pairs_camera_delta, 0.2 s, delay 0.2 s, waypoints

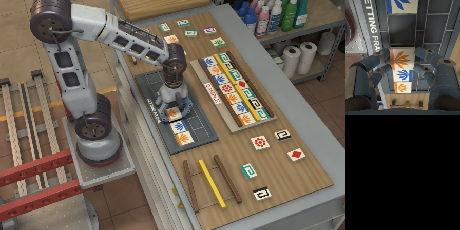R 3 -10 1462, 0 64 77, 93 -28 24, 45, tips 18 -30 147, 18 31 146, -18 30 147, -18 -31 146. Base. Camera 1165, 0 -64 -77

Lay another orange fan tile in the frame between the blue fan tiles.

position x=+0 y=+9 z=+11 rotation rx=+0.0 ry=+0.1 rz=+0.2 grip=-14 thumb thumb_x=+0 thumb_y=+9 thumb_z=-2 index index_x=+0 index_y=-13 index_z=-3 middle middle_x=+0 middle_y=-13 middle_z=-3 ring ring_x=+0 ring_y=+13 ring_z=-3 | base forward=+0 left=+0 turn_left=+0.0
